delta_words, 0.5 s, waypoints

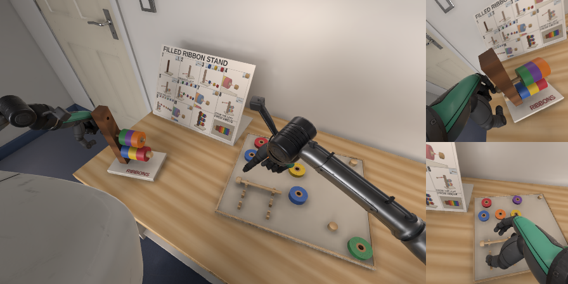R 98 461 349, -50 86 11, 72 34 61, 57, tips 15 11 125, 24 83 126, 6 83 126, -10 40 66, -21 39 60. L -386 464 466, 18 98 -4, -24 0 -97, 19, tips 17 -23 106, 17 -71 108, 7 -44 74, -10 -40 66, -21 -39 59. Base. Camera 601, -3 72 69, 100 4 0

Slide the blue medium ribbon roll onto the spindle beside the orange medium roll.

R right 115 down 30 near 26 tipnear 4 ccw 1 tipright 21 open 1t500500500i500500500m500500500r500500500l500500499 L right 0 close 1t500501500i500500499m500500500r500500499l500500500 B500500500
